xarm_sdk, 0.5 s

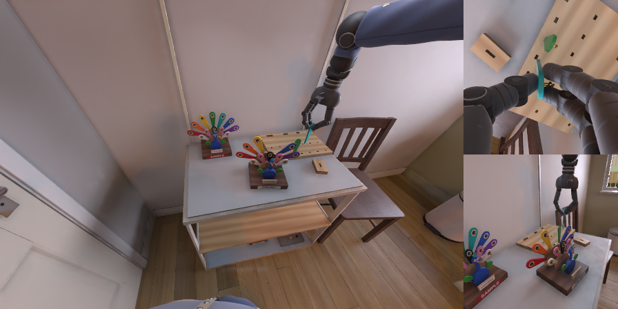R 819 -266 962, 2 6 -100, 72 69 6, 1, tips 0 -13 176, 15 11 178, -15 11 177. Base. Camera 140 8 1336, 74 12 -66, 15 -99 0
arm.set_servo_cartesian([819.3, -266.1, 962.2, 176.6, -1.9, 133.9])
arm.set_gripper_position(4)
arm.move_thumb(0.0, -12.7, 176.0)
arm.move_index(15.2, 10.5, 177.6)
arm.move_middle(-15.2, 10.6, 177.3)
base.move(0.0, 0.0, 0.0)

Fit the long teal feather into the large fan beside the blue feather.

arm.set_servo_cartesian([794.0, -242.6, 1030.1, 169.3, -0.6, 183.7])
arm.set_gripper_position(0)
arm.move_thumb(0.0, 1.3, 169.7)
arm.move_index(15.2, 0.1, 173.1)
arm.move_middle(-15.2, 0.2, 172.9)
